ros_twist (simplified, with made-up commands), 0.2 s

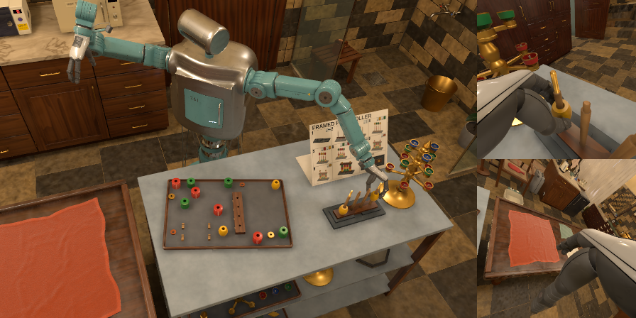R 445 -363 1315, 0 0 -100, 100 0 0, 96, tips 15 -12 123, 21 106 124, 4 106 125. L 229 861 906, 51 12 -85, 23 -97 0, 31, tips 15 -22 124, 23 -68 126, 7 -69 126. Base. Camera 1449 569 2281, -64 -18 -75, -35 94 7

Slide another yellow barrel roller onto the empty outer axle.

right_twist: {linear: {x: 0.000, y: 0.000, z: 0.000}, angular: {x: 0.00, y: 0.00, z: 0.00}}
right_gripper: {position: 0.096}
right_thumb: {thumb_x: 0.000, thumb_y: 0.000, thumb_z: 0.000}
right_index: {index_x: 0.000, index_y: 0.000, index_z: 0.000}
right_middle: {middle_x: 0.000, middle_y: 0.000, middle_z: 0.000}
left_twist: {linear: {x: 0.002, y: 0.001, z: -0.148}, angular: {x: -0.01, y: 0.01, z: -0.01}}
left_gripper: {position: 0.016}
left_thumb: {thumb_x: 0.000, thumb_y: 0.000, thumb_z: 0.000}
left_index: {index_x: 0.000, index_y: 0.000, index_z: 0.000}
left_middle: {middle_x: 0.000, middle_y: 0.000, middle_z: 0.000}
cmd_vel: {linear: {x: 0.000, y: 0.000}, angular: {z: 0.00}}
